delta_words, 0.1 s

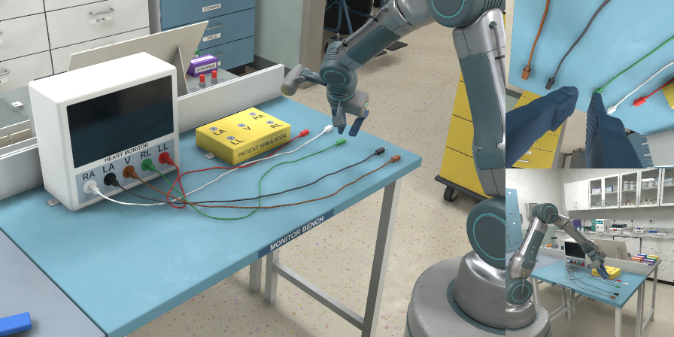R 251 714 1437, 19 85 48, -88 -7 47, 17. Base. Camera 805, 1 50 86, 100 -3 0

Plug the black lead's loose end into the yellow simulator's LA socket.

R right 53 down 2 away 24 cw 8 B500500500
